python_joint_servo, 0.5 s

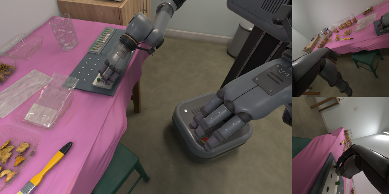R joints 24 39 -47 107 6 -41 2, 623 -80 780, 60 -15 -78, 49 84 22, 5, tips 17 35 124, 25 59 125, 6 54 124, -13 40 66. L joints 10 19 3 144 19 -115 17, 449 274 935, 0 0 -100, -100 0 0, 96, tips 17 13 122, 29 -106 123, 6 -107 125, -18 -107 121. Torso joints 556. Camera 652 367 1206, -24 -58 -78, -93 37 1
right.servo_j([0.413, 0.688, -0.822, 1.866, 0.113, -0.707, 0.039])
right.gripper.move(0.005)
right.move_thumb(0.017, 0.035, 0.124)
right.move_index(0.025, 0.059, 0.125)
right.move_middle(0.006, 0.054, 0.124)
right.move_ring(-0.013, 0.040, 0.066)
left.servo_j([0.181, 0.338, 0.050, 2.509, 0.328, -2.011, 0.300])
left.gripper.move(0.096)
left.move_thumb(0.017, 0.013, 0.122)
left.move_index(0.029, -0.106, 0.123)
left.move_middle(0.006, -0.107, 0.125)
left.move_ring(-0.018, -0.107, 0.121)
torso.move(0.556)

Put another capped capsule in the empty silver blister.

right.servo_j([0.355, 0.843, -0.733, 2.046, 0.306, -0.812, 0.078])
right.gripper.move(0.000)
right.move_thumb(0.017, 0.041, 0.123)
right.move_index(0.024, 0.053, 0.124)
right.move_middle(0.006, 0.051, 0.124)
right.move_ring(-0.013, 0.040, 0.064)
left.servo_j([0.182, 0.338, 0.049, 2.511, 0.327, -2.012, 0.301])
